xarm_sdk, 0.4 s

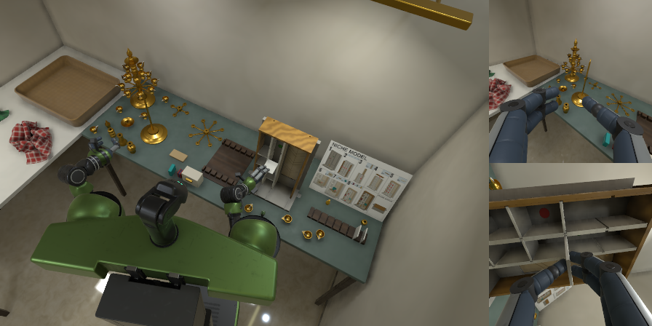R 582 -249 1066, 81 -58 8, -7 4 100, 0, tips 0 -11 144, 12 5 146, -12 6 145. L 501 436 1221, 91 25 -35, 26 -97 0, 34, tips 0 26 145, 12 -25 147, -12 -25 146. Base. Camera -217 -183 2276, 56 2 -83, 14 -99 6
right.set_servo_cartesian([581.6, -249.3, 1066.3, 85.6, -0.6, 54.3])
right.set_gripper_position(0)
right.move_thumb(0.0, -11.0, 144.1)
right.move_index(11.5, 4.7, 145.8)
right.move_middle(-11.5, 5.5, 145.2)
left.set_servo_cartesian([501.0, 436.2, 1221.3, -179.3, -69.8, 14.5])
left.set_gripper_position(227)
left.move_thumb(0.0, 25.6, 145.2)
left.move_index(11.5, -25.1, 146.8)
left.move_middle(-11.5, -25.2, 146.5)
base.move(0.0, 0.0, 0.0)

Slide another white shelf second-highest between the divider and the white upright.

right.set_servo_cartesian([589.4, -252.3, 1066.3, 85.7, -1.0, 54.3])
right.move_thumb(0.0, 7.8, 134.2)
right.move_index(11.5, -13.1, 136.0)
right.move_middle(-11.5, -8.1, 138.2)
left.set_servo_cartesian([501.2, 436.3, 1221.1, -179.1, -69.8, 14.4])
left.set_gripper_position(226)
left.move_thumb(0.0, 25.7, 145.1)
left.move_index(11.5, -25.2, 146.7)
left.move_middle(-11.5, -25.3, 146.4)
base.move(0.0, 0.1, 0.0)
